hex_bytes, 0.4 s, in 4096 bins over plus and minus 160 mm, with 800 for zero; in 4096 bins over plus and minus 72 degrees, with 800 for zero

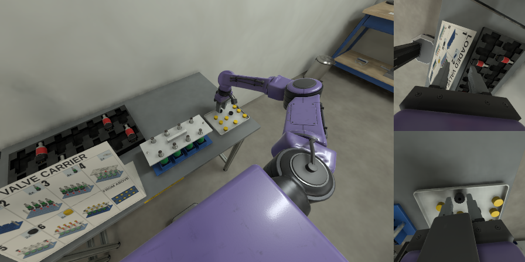R 147 629 592, 0 100 0, 77 0 63, 35. L -575 335 45, 0 100 0, -70 0 72, 45. Base. Head -33 56. Camera 666, 0 83 56, 100 0 0

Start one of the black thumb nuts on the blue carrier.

80480087B7F8806801FEB800800800800800800848800800800800800
